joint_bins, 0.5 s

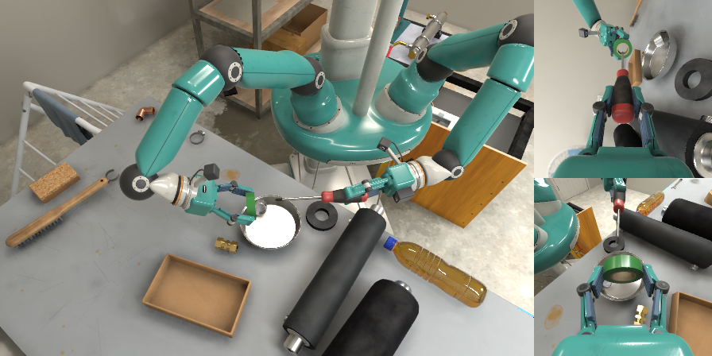R joints 45 36 65 33 104 50, 443 -414 136, 9 87 -48, 100 -10 1, 61. L joints -22 44 113 106 54 -57, 460 -184 149, 11 -99 -12, -20 10 -97, 29. Torso joints 438. Camera 846 -436 814, -57 9 -82, 16 99 0

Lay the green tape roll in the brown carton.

112 136 77 83 125 125 137 106 124 88 53 121 195 1 128
